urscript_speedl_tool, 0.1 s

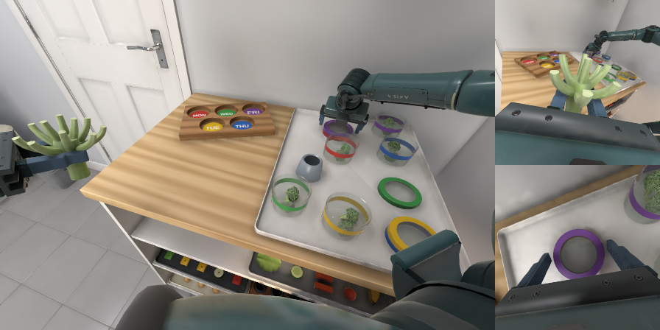R 308 389 607, 22 85 48, 90 1 -43, 105. L -300 236 289, 78 20 59, 60 1 -80, 33. Base. Head -21 43. Camera 1264, 0 68 73, 100 0 0

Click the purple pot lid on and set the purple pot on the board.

speedl(in_tool([0.001, 0.003, 0.006, 0.02, 0.00, -0.03]), a=5) # right
rq_move(64) # right
speedl(in_tool([0.000, 0.000, 0.000, 0.00, 0.00, 0.00]), a=5) # left
rq_move(210) # left
set_base([0.000, 0.000, 0.00])
set_head([0.00, 0.00])
